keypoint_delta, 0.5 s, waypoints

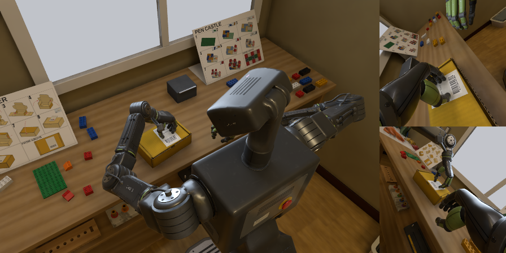R 122 980 839, -37 92 12, -87 -39 31, 24, tips 15 27 124, 21 66 125, 4 67 125, -13 67 122, -27 69 109. L -99 999 883, 0 100 0, -76 0 -64, 35, tips 15 -22 124, 21 -71 126, 4 -72 125, -13 -73 122, -28 -75 109. Base. Camera 1082, 0 73 68, 100 0 0

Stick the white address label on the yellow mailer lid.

R531496530541503461533521454t500500500r500500500l500500500 L500500500496501496503501502t500500500i500498500m499499501r500500500l500500500 B500500500
